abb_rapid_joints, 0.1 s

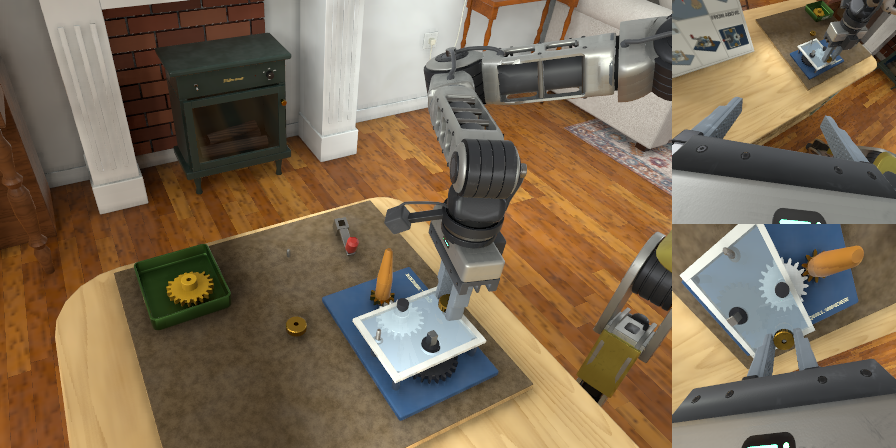R joints 50 61 -52 113 -106 98 78, 395 -286 71, 0 0 -100, -54 -84 0, 27. L joints 48 42 -26 142 -105 89 17, 354 79 256, 41 -62 -67, -85 -52 -4, 110. Torso joints 461. Base. Camera 854 -58 601, -55 -53 -64, -72 69 4
T_ROB_R: MoveAbsJ [50.2,60.9,-52.4,113.5,-106.2,98.4,78.1], vmax, fine, tool0;
T_ROB_R: g_MoveTo 26.8;
T_ROB_L: MoveAbsJ [48.3,41.9,-25.9,142.2,-105.0,88.9,17.4], vmax, fine, tool0;
T_ROB_L: g_MoveTo 110.0;
Set_torso [460.9];
Set_base [0.0,0.0,0.0];

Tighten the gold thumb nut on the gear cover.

T_ROB_R: MoveAbsJ [49.7,60.8,-51.8,113.3,-106.5,98.6,104.8], vmax, fine, tool0;
T_ROB_R: g_MoveTo 0.0;
T_ROB_L: MoveAbsJ [48.1,41.9,-26.0,142.3,-105.2,88.8,17.3], vmax, fine, tool0;
Set_torso [461.8];
Set_base [-0.1,0.0,0.0];
